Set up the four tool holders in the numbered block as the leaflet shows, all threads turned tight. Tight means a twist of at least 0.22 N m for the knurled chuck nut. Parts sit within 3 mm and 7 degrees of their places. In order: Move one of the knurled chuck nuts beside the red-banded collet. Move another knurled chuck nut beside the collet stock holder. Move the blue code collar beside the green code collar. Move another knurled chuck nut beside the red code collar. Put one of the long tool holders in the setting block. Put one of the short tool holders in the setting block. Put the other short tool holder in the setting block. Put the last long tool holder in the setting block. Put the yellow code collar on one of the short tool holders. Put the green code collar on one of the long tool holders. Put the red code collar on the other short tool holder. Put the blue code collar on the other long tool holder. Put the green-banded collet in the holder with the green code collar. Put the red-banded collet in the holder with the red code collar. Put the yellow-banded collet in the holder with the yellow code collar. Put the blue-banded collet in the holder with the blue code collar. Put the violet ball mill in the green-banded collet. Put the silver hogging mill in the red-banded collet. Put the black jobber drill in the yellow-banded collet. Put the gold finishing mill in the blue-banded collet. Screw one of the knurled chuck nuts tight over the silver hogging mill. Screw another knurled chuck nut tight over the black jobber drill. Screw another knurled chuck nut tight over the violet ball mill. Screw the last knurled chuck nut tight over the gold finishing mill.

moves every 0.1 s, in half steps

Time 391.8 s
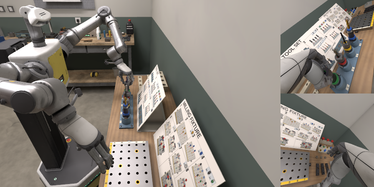C533 R461611329500600500587500450104t509490633i525612635m507613635r489613631e355536336 L469646505499600500414500552027t515469633i525431634m506420636r488426632e427544586

Lt502475491
Lt502475491
L499500504500500500500t502475491
Lt502475491
Lt502475491
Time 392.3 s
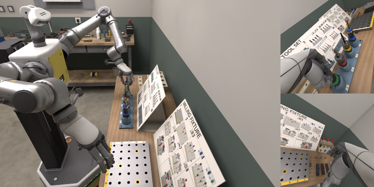C533 R461611330500600500587500450104t509490633i525612635m507613635r489613631e356536336 L469646505499600499414500551027t515469633i524431633m505420636r488426632e427544586

Lt502475491
Lt502475491
L498498502500500500500t502475491
Lt502475491
Lt502475491
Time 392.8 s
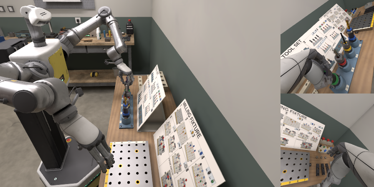C533 R461611330500600500587500450104t509490633i525612635m507613635r489613631e356536336 L469646505499600499414500551027t515469633i524431633m505420636r488426632e427544586

Lt502475491
L498498502500500500500t502475491
Lt502475491
Lt502475491
Lt502475491
Lt501479493i500507498m501511497r501505499
L501498506t500491498i500503499m500505499r500502499
